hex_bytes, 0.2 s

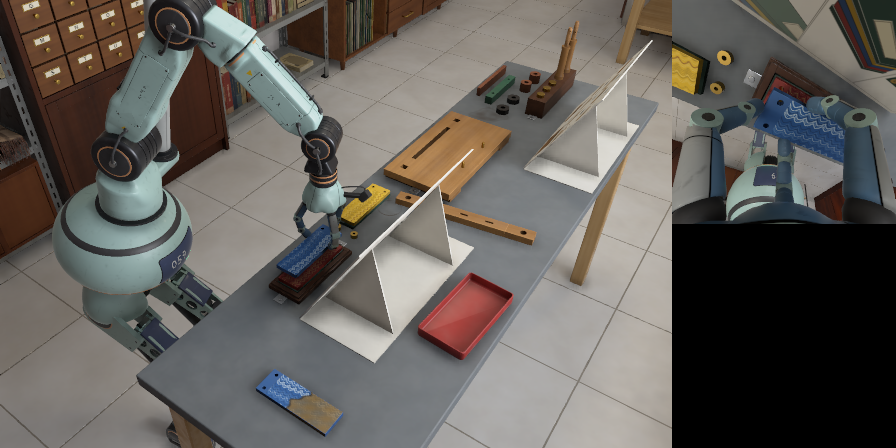R -33 929 1075, 0 100 0, -60 0 -80, 57, tips 0 -34 146, 32 19 146, -34 20 146. Base. Camera 1004, -1 64 77, 100 1 0

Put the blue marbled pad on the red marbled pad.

801800822800800800B31800800800800800800800800800800800800
